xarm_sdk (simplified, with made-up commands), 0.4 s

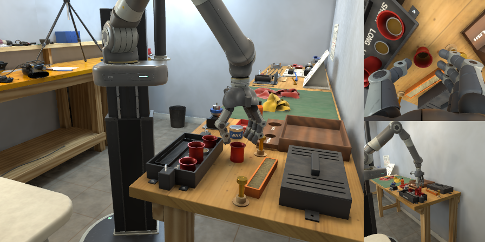R 368 422 88, -1 4 -100, -22 98 4, 64, tips 0 -44 176, 30 43 178, 0 43 178, -30 43 178. Base. Camera 1283 177 440, -95 5 -30, 6 100 0
arm.set_servo_cartesian([367.7, 422.5, 87.9, 177.8, 0.1, -167.6])
arm.set_gripper_position(359)
arm.move_thumb(0.0, -44.3, 175.7)
arm.move_index(30.3, 42.7, 178.2)
arm.move_middle(0.0, 43.3, 178.4)
arm.move_ring(-30.3, 42.7, 178.0)
base.move(0.0, 0.0, 0.0)

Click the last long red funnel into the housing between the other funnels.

arm.set_servo_cartesian([367.8, 421.4, 68.8, 177.8, 0.1, -167.6])
arm.set_gripper_position(361)
arm.move_thumb(0.0, -45.4, 175.7)
arm.move_index(30.3, 43.5, 178.4)
arm.move_middle(0.0, 43.0, 178.4)
arm.move_ring(-30.3, 42.7, 178.1)
base.move(0.1, 0.0, 0.0)
